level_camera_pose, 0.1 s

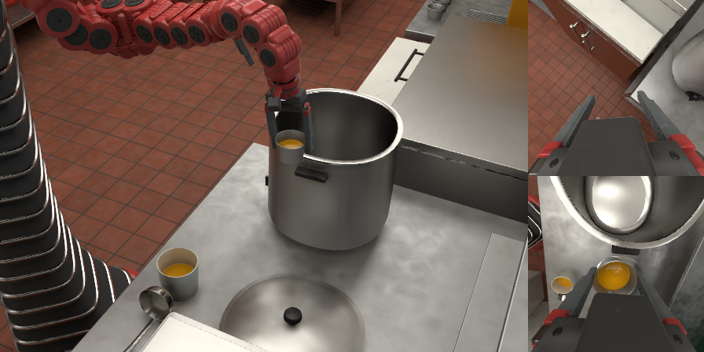R 72 868 1196, 15 99 -5, 92 -16 -37, 70. L -45 964 1788, 43 90 4, 30 -10 -95, 80. Camera 1227, 1 63 78, 100 -1 0
R518717549515599495592484463070 L489741697543590504530490405080

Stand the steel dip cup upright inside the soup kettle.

R525716565515599496595485473060
